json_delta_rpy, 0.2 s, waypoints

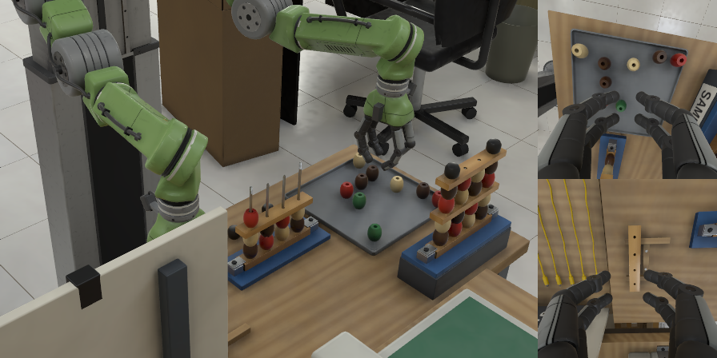R 552 -272 130, 0 0 -100, -1 100 0, 45, tips 18 -30 147, 18 31 146, -18 31 146, -18 -31 146. L 484 281 111, -1 -1 -100, 99 15 -1, 22, tips 18 19 147, 18 -19 147, -18 -19 147, -18 19 147. Base. Camera 1361 -853 1019, -60 57 -57, 67 74 3

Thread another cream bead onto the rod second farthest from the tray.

{"right": {"position": {"x": 0.1, "y": 0.2, "z": -0.1}, "index": {"index_x": 0.0, "index_y": 0.0, "index_z": -0.2}, "middle": {"middle_x": 0.0, "middle_y": 0.1, "middle_z": -0.1}, "ring": {"ring_x": 0.0, "ring_y": -0.1, "ring_z": -0.1}}, "left": {"position": {"x": 2.1, "y": 41.6, "z": -25.7}, "rotation": {"roll": 0.9, "pitch": -0.4, "yaw": 1.3}, "grip": 0.18, "thumb": {"thumb_x": 0.0, "thumb_y": 0.3, "thumb_z": -0.1}, "index": {"index_x": 0.0, "index_y": -0.1, "index_z": -0.1}, "middle": {"middle_x": 0.0, "middle_y": 0.5, "middle_z": -0.1}, "ring": {"ring_x": 0.0, "ring_y": 0.1, "ring_z": 0.0}}}
